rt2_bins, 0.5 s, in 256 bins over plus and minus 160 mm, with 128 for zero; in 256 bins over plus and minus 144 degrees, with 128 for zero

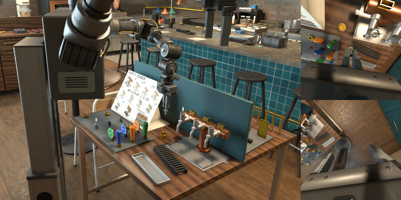R 436 -340 691, 0 0 -100, 0 -100 0, 110. L 443 295 234, 0 0 -100, 47 -88 0, 8. Base. Camera 140 -1113 817, 14 92 -36, 99 -15 2

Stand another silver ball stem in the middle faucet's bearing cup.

0 128 128 128 128 128 128 0 206 61 161 128 128 128 242 128 128 128
